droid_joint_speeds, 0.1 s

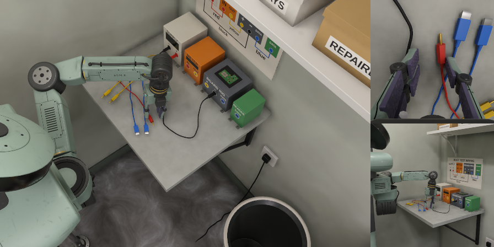R joints -76 105 80 112 -111 -102 70, 610 148 23, -15 5 -99, -94 30 16, 39. Torso joints 518. Base. Camera 234 -485 1196, 32 39 -86, 80 -60 3

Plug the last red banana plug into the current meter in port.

[-0.07, -0.04, -0.04, 0.06, 0.03, 0.07, -0.01, 0.82, 0.000, 0.000, 0.000, 0.00]
